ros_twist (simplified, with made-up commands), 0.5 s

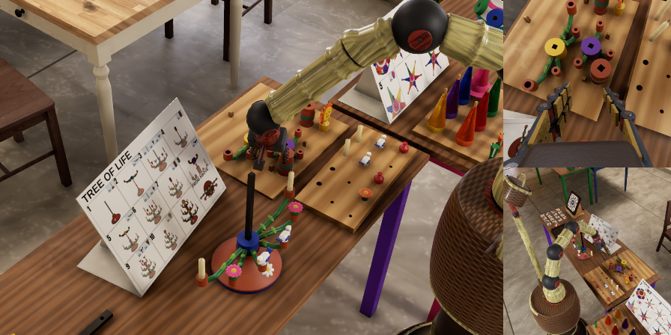R 618 260 118, 25 -43 -87, -85 -52 1, 56. Base. Camera -284 1311 1387, 49 -53 -69, -71 -71 4

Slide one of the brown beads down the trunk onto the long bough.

twist: {linear: {x: 0.010, y: -0.072, z: 0.006}, angular: {x: 0.01, y: -0.01, z: -0.30}}
gripper: {position: 0.056}
cmd_vel: {linear: {x: 0.000, y: 0.000}, angular: {z: 0.000}}
